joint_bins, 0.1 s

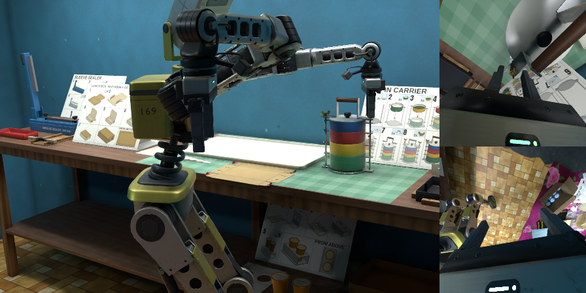R joints 118 12 69 104 60 96 57, 160 -554 1116, 0 0 -100, 0 -100 0, 110. L joints 96 36 -90 47 -89 96 -167, 587 342 989, 0 0 -100, -3 100 0, 37. Torso joints 389. Base. Camera 332 -1577 1349, -13 96 -23, 99 13 -5

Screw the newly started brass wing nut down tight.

128 128 128 128 128 128 128 255 130 128 128 127 128 130 160 85 128 128 128 128
